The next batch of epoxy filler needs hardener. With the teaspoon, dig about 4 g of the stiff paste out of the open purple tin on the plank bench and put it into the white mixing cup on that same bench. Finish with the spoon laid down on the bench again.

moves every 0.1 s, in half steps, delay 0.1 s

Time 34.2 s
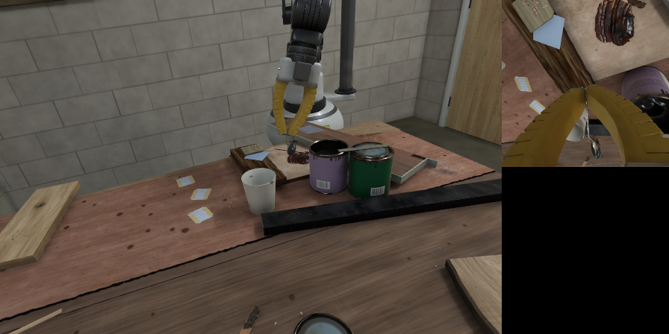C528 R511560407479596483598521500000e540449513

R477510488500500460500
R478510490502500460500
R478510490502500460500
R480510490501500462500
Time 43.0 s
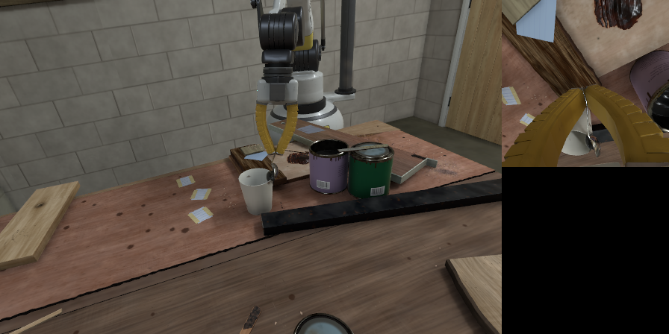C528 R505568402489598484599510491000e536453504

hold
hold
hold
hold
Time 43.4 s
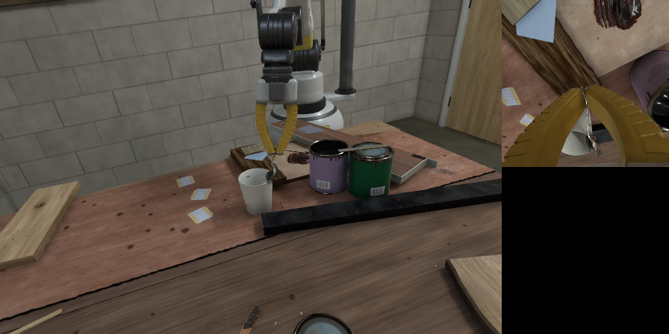C528 R505568402489598484599510491000e536453504

hold
hold
hold
hold
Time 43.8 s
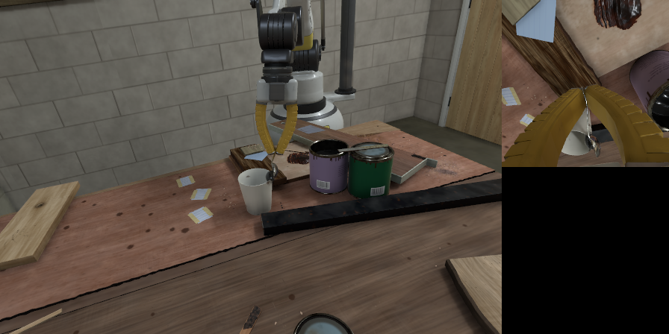C528 R505568402489598484599510491000e536453504

hold
hold
hold
hold
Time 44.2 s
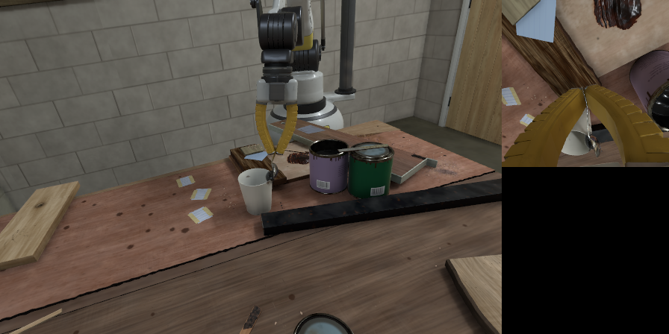C528 R505568402489598484599510491000e536453504

R499500498501500496500
R499498498498500488500
R499498498499502477500
R498494501498502467500
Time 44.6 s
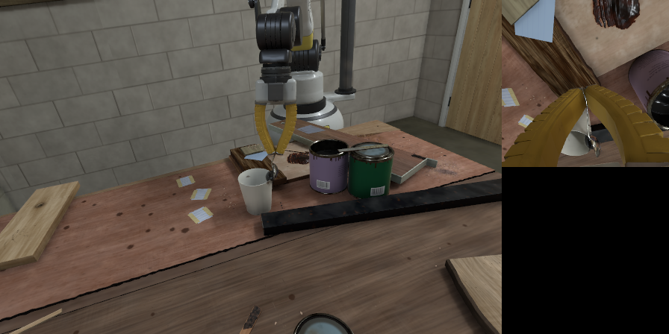C528 R505568401494598484599505491000e534454504

R498494501498502461500
R498494501496502459500
R497496499496502459500
R497496499498502459500
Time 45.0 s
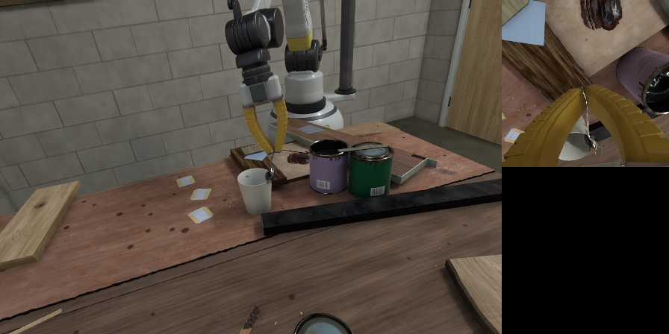C528 R504566401520596482597478490000e528456502

R496498499498500459500
R496498501498500459500
R496498499498502459500
R496498499498502459500
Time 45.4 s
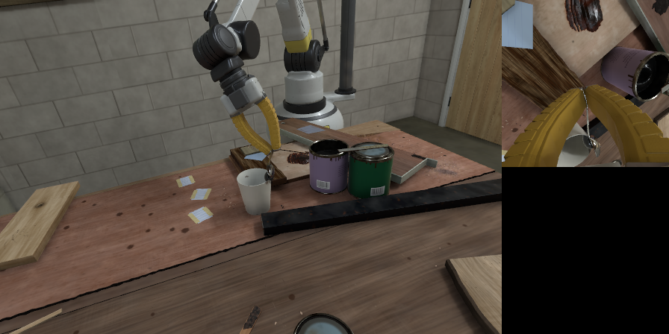C528 R504566401546587480587452489000e519461497

R496498499495502458500
R496500499496500459500
R496500499496502461500
R496502499497502463500
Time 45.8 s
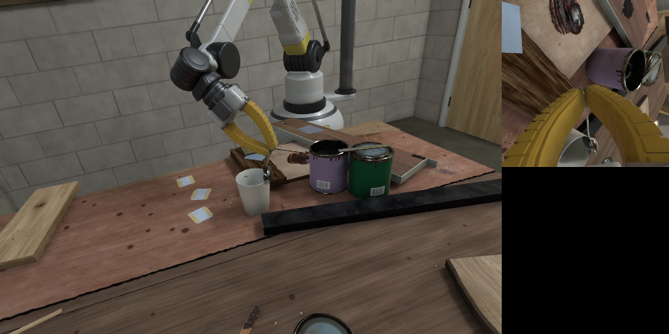C528 R503566401568569478569429490000e510468492

R494500502497500471500
R496500501498500482500
hold
hold
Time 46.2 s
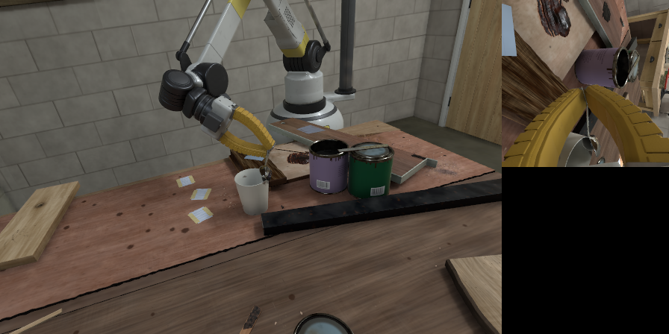C528 R502566401579556476555417491000e505473490

R500500500500500500500
hold
hold
hold
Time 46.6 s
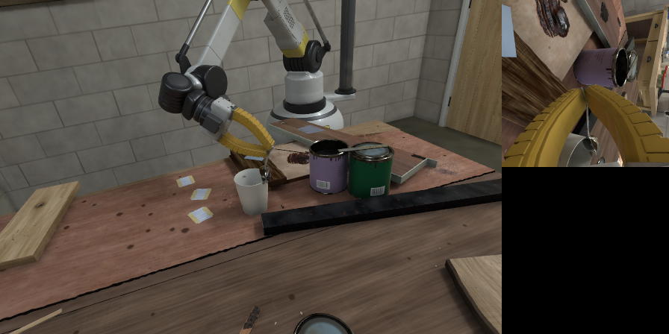C528 R502566401580556476555417491000e505473489

hold
hold
hold
hold
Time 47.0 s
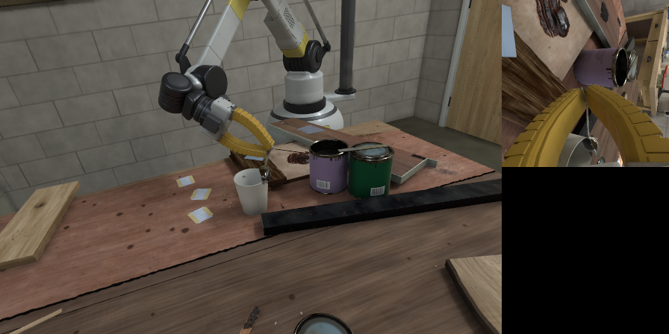C528 R502566401580556476555417491000e505473489

hold
hold
hold
hold
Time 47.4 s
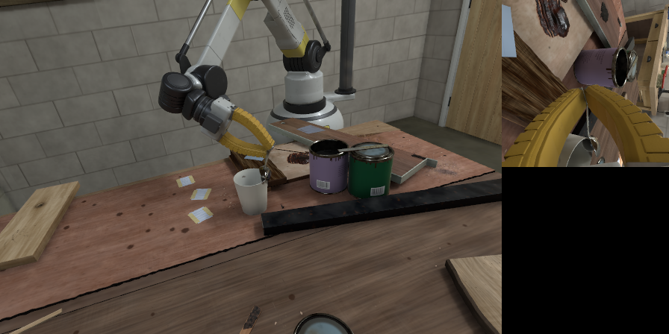C528 R502566401579556476555417491000e505473489

hold
hold
R500500500499500498500
R500498500500500494500
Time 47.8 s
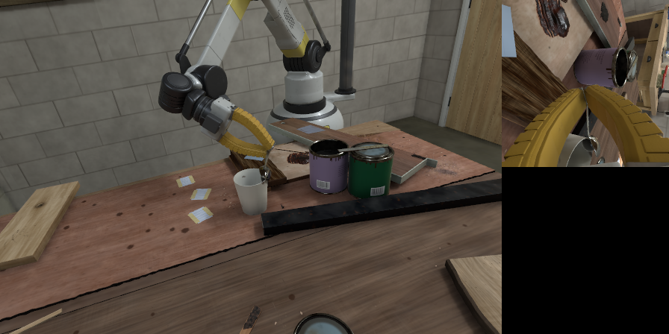C528 R502566401580556476555417491000e505474489

R497498499499500490500
R496496499498500488500
R496498499498500488500
R498498501498500488500
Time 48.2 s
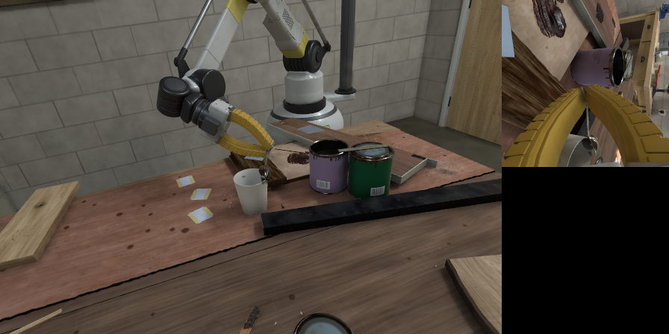C528 R501565401583550475549413491000e502476488

R498498501499500490500
R498498501500500494500
R498500501501500496500
R497500499501500496500
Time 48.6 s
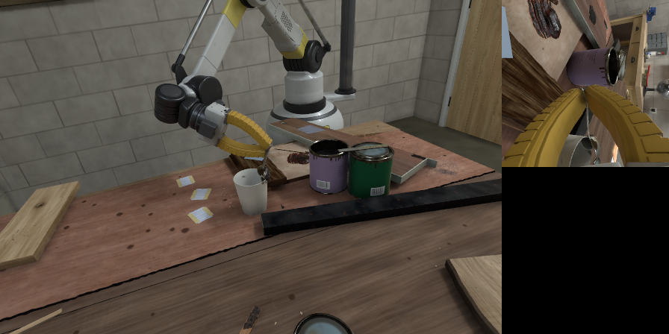C528 R501565401586545475544411491000e501478487

R496500499498500494500
hold
R498500501499502496500
R500500500501502496500
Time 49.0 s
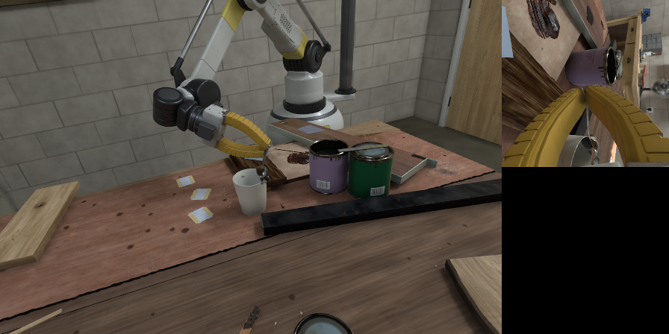C528 R500565401587542475541409492000e499480487

R498500501501502496500
R497500499499500496500
R498500501499500496500
R498500501499500496500
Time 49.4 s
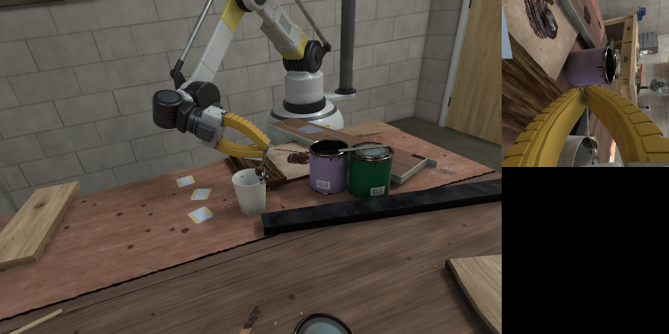C528 R500565401588539474539408492000e499481486

R498500501499500496500
hold
hold
hold
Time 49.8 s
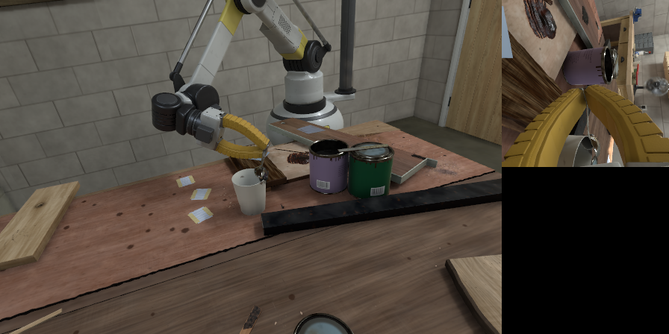C528 R500565401589537474537407492000e498482486

hold
hold
hold
hold
